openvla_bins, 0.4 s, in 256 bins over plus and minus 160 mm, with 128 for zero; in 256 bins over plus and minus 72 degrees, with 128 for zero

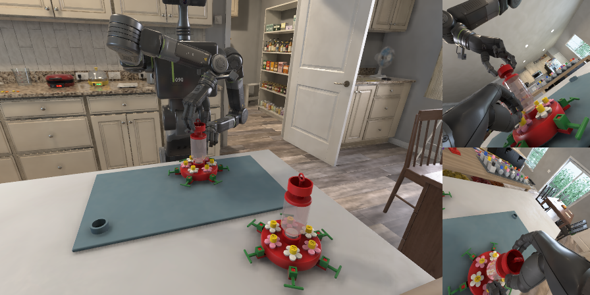R -82 -81 831, -1 92 39, -67 28 -69, 51, tips 14 13 124, 24 79 125, 6 79 125, -10 43 56, -22 42 51. L -68 20 926, -1 84 -55, -3 55 84, 0, tips 16 -44 123, 24 -56 125, 6 -56 125, -10 -40 66, -21 -39 59. Base. Camera 462, 2 -92 -39

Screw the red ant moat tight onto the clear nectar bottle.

128 128 128 130 58 99 156 128 128 128 128 131 128 128 130 128 128 126 132 129 126 133 128 129 129 128 128 128 26 128 133 129 128 128 128 128 128 128 128 128 128 128 128 128 128 128 128
